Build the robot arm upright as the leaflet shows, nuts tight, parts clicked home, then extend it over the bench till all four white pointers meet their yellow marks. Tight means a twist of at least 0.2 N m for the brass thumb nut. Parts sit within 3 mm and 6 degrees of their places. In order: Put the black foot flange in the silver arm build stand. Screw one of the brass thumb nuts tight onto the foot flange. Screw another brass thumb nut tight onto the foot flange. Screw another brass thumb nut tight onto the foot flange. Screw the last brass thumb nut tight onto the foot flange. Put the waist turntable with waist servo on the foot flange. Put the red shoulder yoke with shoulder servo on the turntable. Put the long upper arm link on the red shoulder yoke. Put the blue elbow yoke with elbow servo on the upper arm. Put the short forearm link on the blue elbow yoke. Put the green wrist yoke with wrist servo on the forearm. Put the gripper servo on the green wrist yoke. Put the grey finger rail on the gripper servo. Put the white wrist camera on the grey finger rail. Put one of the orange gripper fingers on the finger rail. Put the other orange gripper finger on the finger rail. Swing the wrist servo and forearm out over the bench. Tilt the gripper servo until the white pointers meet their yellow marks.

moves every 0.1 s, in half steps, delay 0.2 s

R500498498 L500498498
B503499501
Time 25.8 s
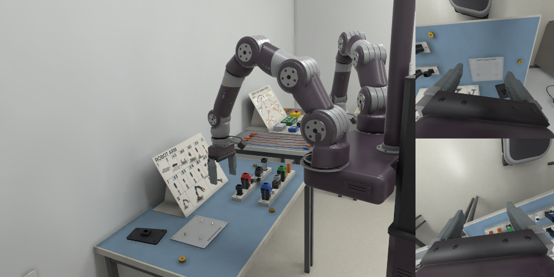C517 R642639636500600501430500428094e642520603 L506628545500600501430500428094e536515517

B510497504
B519494508
L498502502 B528491512
B538489515
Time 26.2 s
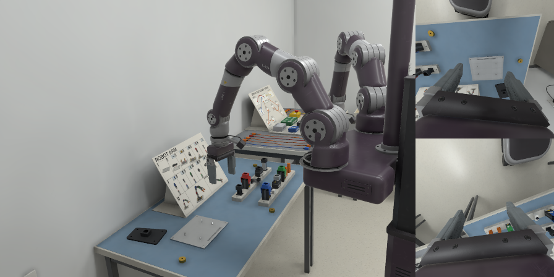C517 R640638638500600501431500428094e641520605 L505628546499600501431500428094e535515518

B546487518
B553485521
B558483524
B562482526
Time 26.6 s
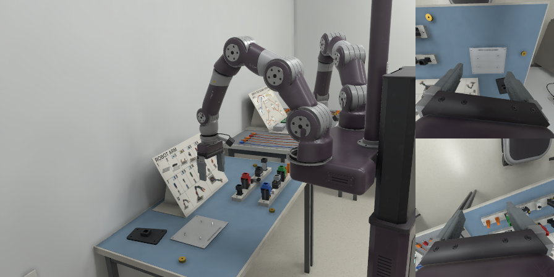C517 R624638654500600501434500425094e629520619 L494628556499600501434500425094e526515528

B564482526
B567482527
B566482527
B564482526
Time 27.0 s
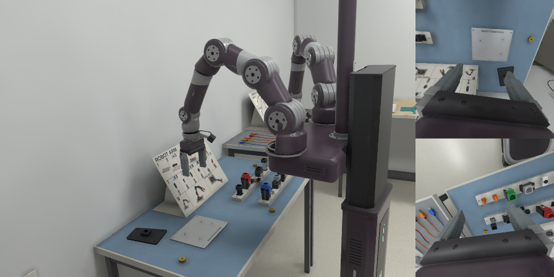C517 R598639678500600500440500420094e606520643 L476628571499600501440500420094e511515544

B560482525
B556483523
B548486520
B541488517
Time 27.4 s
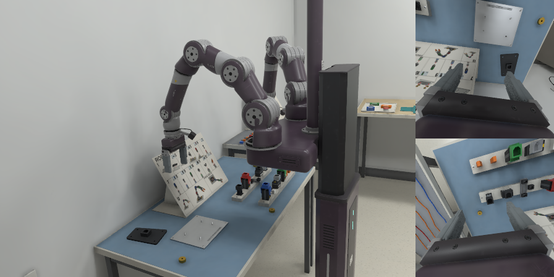C517 R570639700500600500447500415094e581520666 L456628584500600500447500415094e493515560

B533490513
B525493510
B515496506
hold
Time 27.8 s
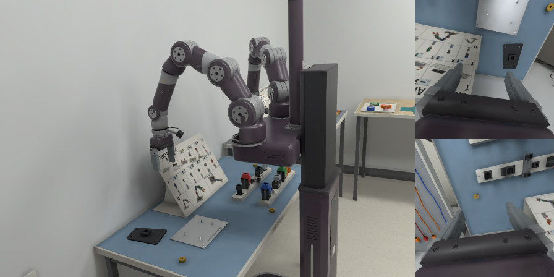C517 R553639713500600500451500413094e563519680 L444628591500600500451500413094e481515570

hold
hold
hold
hold
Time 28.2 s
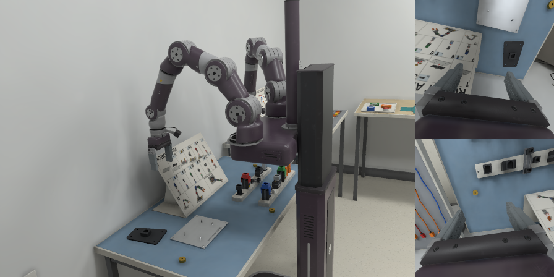C517 R550638714500600500451500413094e559519683 L443628591499600501451500413094e479515572

hold
hold
hold
hold
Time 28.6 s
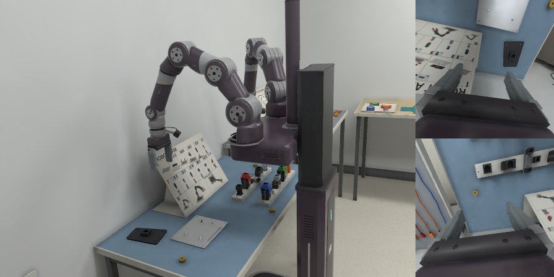C517 R550639714500600500451500413094e559520683 L442629592500600500451500413094e478515572

hold
L493500485500498500472
L484504470500496498500
L474518448500494498500
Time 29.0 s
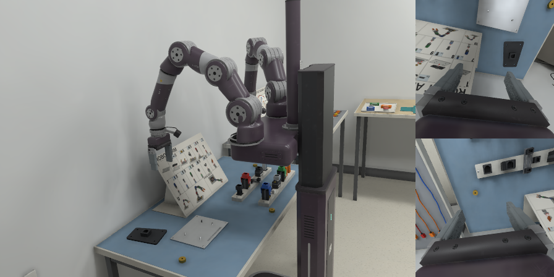C517 R550639714500600500451500413094e559520683 L442628591499600500451500413094e478515572

L464534432500492500500
L461552426500490502500
L462566428500490502500
L464576432498490500500
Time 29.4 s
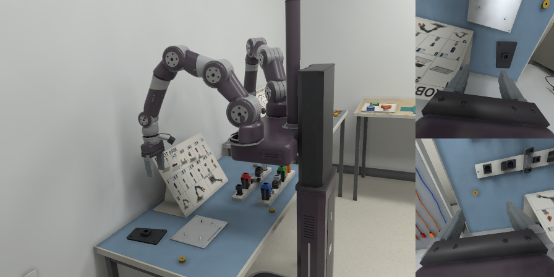C517 R550639714500600500451500413094e559520683 L436634580500600500456501410066e473519567

L467582437498490500500
L471590443500490502500
L474590450501490504500
L479584457498490502500
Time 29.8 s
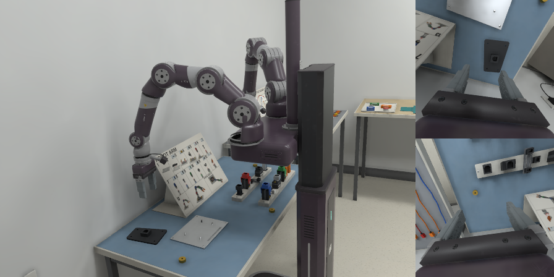C517 R550639714500600500451500413094e559520683 L428651566501600500463501407066e462532560

L483574467498492502500
L490556480
L497534493500498502500
L500516498
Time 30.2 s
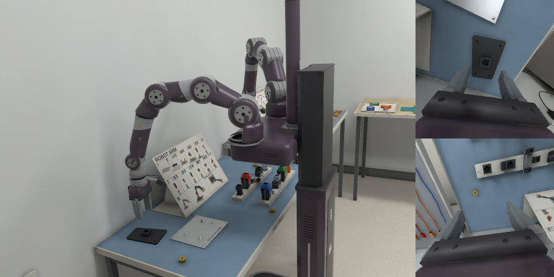C517 R550639714500600500451500413094e559520683 L423668558501600500469501405066e455548554

hold
hold
hold
hold
hold
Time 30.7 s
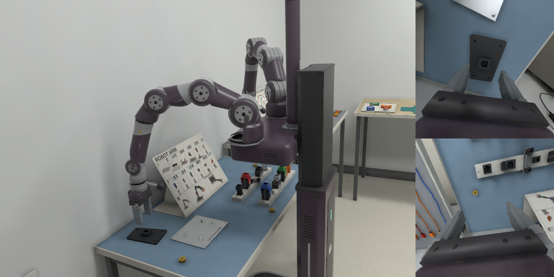C517 R550639714500600500451500413094e559520683 L423671558500600500469500405066e454553554

hold
L504498497
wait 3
L500506500
L500518500
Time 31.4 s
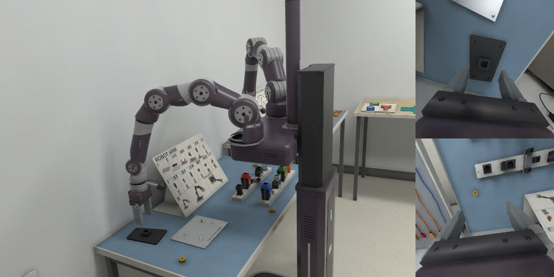C517 R550639714500600500451500413094e559520683 L423671557500600500469500405066e454553553

L500536500
L500550500
L500556500
L500552500
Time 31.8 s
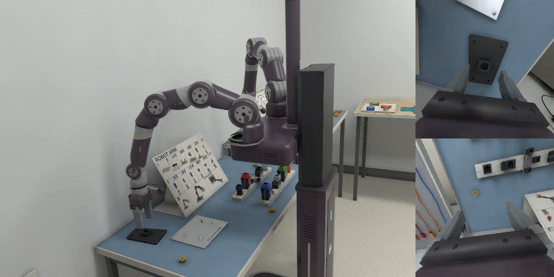C517 R550639714500600500451500413094e559520683 L423677558501600500469500405066e453557554

L502540500
L502526500
hold
hold
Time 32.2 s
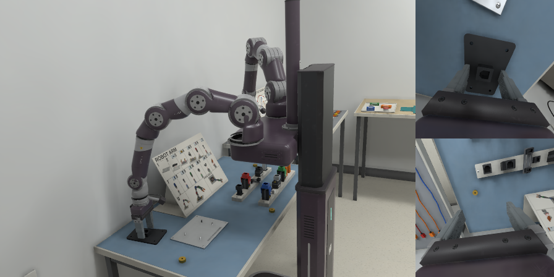C517 R550639714500600500451500413094e559520683 L423688558501600500469500405066e453568554

L500498500
hold
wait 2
L502498498500500502460
L502498498500500502460
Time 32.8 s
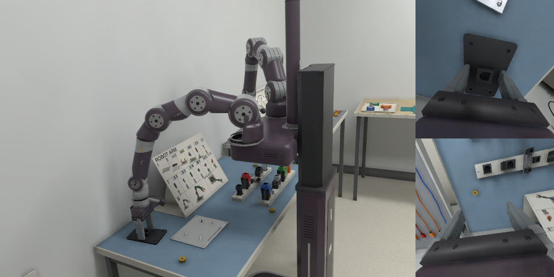C517 R550639714500600500451500413094e559520683 L422688558500600500469500405066e453569554

L502498500500500500460
L502500500500500498478
hold
L502500500500500500500
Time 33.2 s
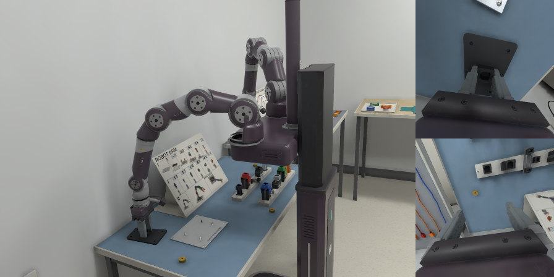C517 R550639714500600500451500413094e559520683 L422688558500600500469500405033e453569554

hold
hold
L502488498
L504476497500504500500
L514468499500518500500
